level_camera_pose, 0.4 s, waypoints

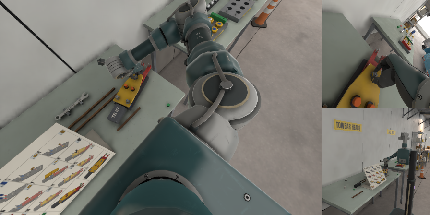R -153 575 420, 0 100 0, 37 0 93, 4, tips 15 34 124, 15 60 125, 7 45 63, -10 42 57, -22 41 52. Base. Head -49 69. Camera 641, 0 93 36, 100 0 0
R462644355500600500537500593004t500500500i500500500m500500500r500500500l500500500 B500500500 E500500

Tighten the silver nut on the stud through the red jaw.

R462644355502600499596499529000t503516495i503482493l500501499
